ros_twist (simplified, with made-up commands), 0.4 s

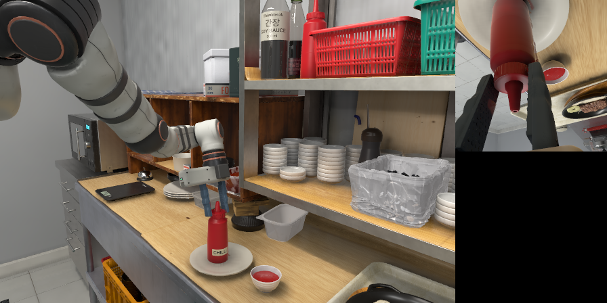R 416 -342 145, -27 -20 -94, 59 -80 0, 38. Camera -379 -445 464, 97 11 -20, 11 -99 0

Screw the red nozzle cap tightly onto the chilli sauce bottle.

twist: {linear: {x: 0.000, y: 0.000, z: 0.000}, angular: {x: 0.00, y: 0.00, z: 0.00}}
gripper: {position: 0.060}
